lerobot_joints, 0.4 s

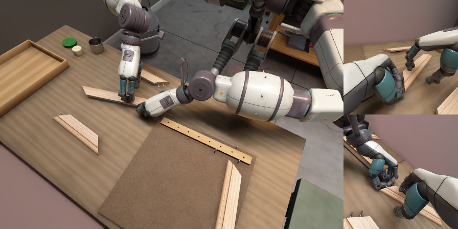R joints 138 65 -105 122 61 -52 49, 724 -222 37, 11 3 -99, 94 32 12, 52, tips 21 22 153, 29 94 155, 7 95 155. L joints 119 33 -92 107 57 -40 85, 736 -152 0, -14 -59 -80, -96 26 -2, 0, tips 23 -49 132, 28 -66 134, 9 -55 78. Torso joints 293. Base. Camera 1097 162 640, -49 -27 -83, -53 85 3
{"right_j1.pos": 138.1, "right_j2.pos": 65.3, "right_j3.pos": -104.5, "right_j4.pos": 121.8, "right_j5.pos": 61.0, "right_j6.pos": -52.1, "right_j7.pos": 49.5, "right_grip.pos": 44, "right_thumb_x.pos": 21.3, "right_thumb_y.pos": 21.6, "right_thumb_z.pos": 153.3, "right_index_x.pos": 29.2, "right_index_y.pos": 93.6, "right_index_z.pos": 154.7, "right_middle_x.pos": 6.6, "right_middle_y.pos": 95.0, "right_middle_z.pos": 154.6, "left_j1.pos": 119.3, "left_j2.pos": 32.5, "left_j3.pos": -92.1, "left_j4.pos": 107.1, "left_j5.pos": 57.3, "left_j6.pos": -40.1, "left_j7.pos": 85.1, "left_grip.pos": 0, "left_thumb_x.pos": 22.9, "left_thumb_y.pos": -49.2, "left_thumb_z.pos": 131.9, "left_index_x.pos": 27.8, "left_index_y.pos": -66.0, "left_index_z.pos": 134.3, "left_middle_x.pos": 8.9, "left_middle_y.pos": -55.4, "left_middle_z.pos": 78.4, "t1.pos": 292.5, "forward.pos": 0.0, "left.pos": 0.0, "turn_left.pos": 0.0}

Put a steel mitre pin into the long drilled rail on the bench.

{"right_j1.pos": 137.1, "right_j2.pos": 63.8, "right_j3.pos": -106.0, "right_j4.pos": 119.6, "right_j5.pos": 64.1, "right_j6.pos": -53.2, "right_j7.pos": 47.3, "right_grip.pos": 42, "right_thumb_x.pos": 21.4, "right_thumb_y.pos": 21.5, "right_thumb_z.pos": 153.3, "right_index_x.pos": 30.0, "right_index_y.pos": 88.5, "right_index_z.pos": 154.7, "right_middle_x.pos": 5.6, "right_middle_y.pos": 96.0, "right_middle_z.pos": 156.6, "left_j1.pos": 118.3, "left_j2.pos": 32.3, "left_j3.pos": -92.0, "left_j4.pos": 105.6, "left_j5.pos": 60.4, "left_j6.pos": -38.1, "left_j7.pos": 84.1, "left_grip.pos": 0, "left_thumb_x.pos": 30.7, "left_thumb_y.pos": -63.2, "left_thumb_z.pos": 125.0, "left_index_x.pos": 30.6, "left_index_y.pos": -52.5, "left_index_z.pos": 125.9, "left_middle_x.pos": 8.9, "left_middle_y.pos": -54.6, "left_middle_z.pos": 79.0, "t1.pos": 291.4, "forward.pos": 0.0, "left.pos": 0.0, "turn_left.pos": 0.0}
